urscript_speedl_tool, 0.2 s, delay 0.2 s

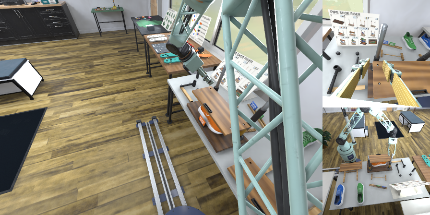R 316 470 683, 70 71 8, 13 -3 -99, 54. Base. Head 37 48. Camera 731, 0 74 67, 100 0 0

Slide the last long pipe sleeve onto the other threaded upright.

speedl(in_tool([0.026, -0.212, 0.099, 0.22, 0.02, -0.19]), a=5)
rq_move(177)
set_base([0.000, 0.000, 0.00])
set_head([0.00, 0.00])
